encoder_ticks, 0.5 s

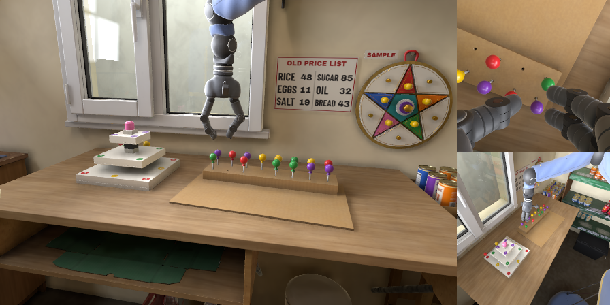R joints 111 43 -119 100 -71 11 41, 799 -307 1011, 3 2 -100, -25 97 1, 28, tips 0 -26 177, 15 24 178, -15 24 178. Torso joints 741. Base. Camera -104 -498 1196, 95 17 -26, 19 -98 2
3309,2539,695,3185,1236,2176,2512,28,0,-26,177,15,24,178,-15,24,178,741,0,0,2048

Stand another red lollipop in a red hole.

3299,2597,660,3168,1238,2171,2452,28,0,-26,177,15,25,178,-15,25,179,740,0,0,2048
